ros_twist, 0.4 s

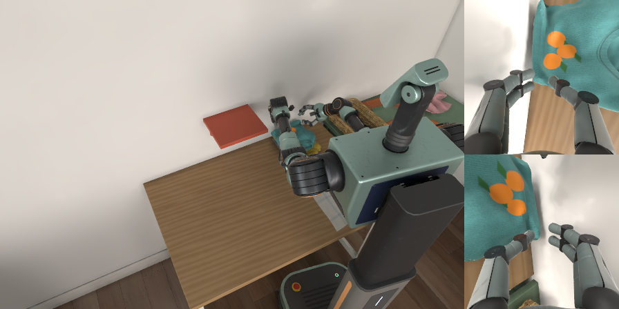R 732 -87 132, 59 47 -66, 71 8 70, 21, tips 0 -20 146, 12 19 147, -12 19 147. L 706 52 133, 36 -23 -90, -92 -26 -30, 21, tips 0 19 146, 12 -19 146, -12 -19 146. Base. Camera -459 583 1297, 66 -16 -74, -26 -96 -3

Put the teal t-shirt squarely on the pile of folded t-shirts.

right_twist: {linear: {x: -0.016, y: -0.003, z: 0.013}, angular: {x: 0.00, y: 0.00, z: 0.03}}
right_gripper: {position: 0.022}
right_thumb: {thumb_x: 0.000, thumb_y: 0.000, thumb_z: 0.000}
right_index: {index_x: 0.000, index_y: 0.000, index_z: 0.000}
right_middle: {middle_x: 0.000, middle_y: 0.000, middle_z: 0.000}
left_twist: {linear: {x: -0.015, y: -0.002, z: 0.013}, angular: {x: -0.04, y: 0.04, z: -0.02}}
left_gripper: {position: 0.021}
left_thumb: {thumb_x: 0.000, thumb_y: 0.000, thumb_z: 0.000}
left_index: {index_x: 0.000, index_y: 0.000, index_z: 0.000}
left_middle: {middle_x: 0.000, middle_y: 0.000, middle_z: 0.000}
cmd_vel: {linear: {x: 0.000, y: 0.000}, angular: {z: 0.000}}
